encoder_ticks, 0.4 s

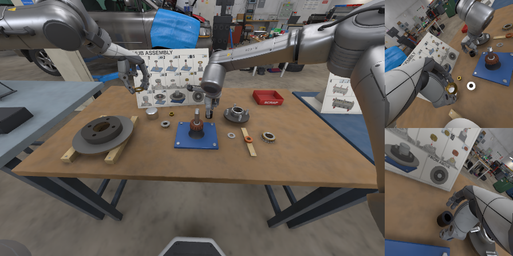R joints 110 42 -105 87 -102 64 -92, 690 -65 34, 0 0 -100, 97 -26 0, 67, tips 12 9 134, 26 92 136, 7 91 136, -11 44 71. L joints 105 84 -79 125 98 -59 33, 577 214 209, 0 0 -100, -82 57 0, 29, tips 14 -25 134, 26 -71 135, 7 -70 135, -11 -47 60. Torso joints 529. Base. Camera 139 4 414, 74 2 -67, 3 -100 0
3302,2521,857,3034,891,2776,1002,67,12,9,134,26,92,136,7,91,136,-11,44,71,3243,3003,1147,3470,3166,1377,2426,29,14,-25,134,26,-71,135,7,-70,135,-11,-47,60,529,0,0,2048

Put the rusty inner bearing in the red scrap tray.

3366,2554,894,3034,959,2836,941,66,12,10,134,26,92,136,7,92,136,-11,44,71,3243,3004,1148,3470,3166,1377,2426,15,13,-38,131,26,-64,134,7,-65,134,-11,-47,60,529,0,0,2048
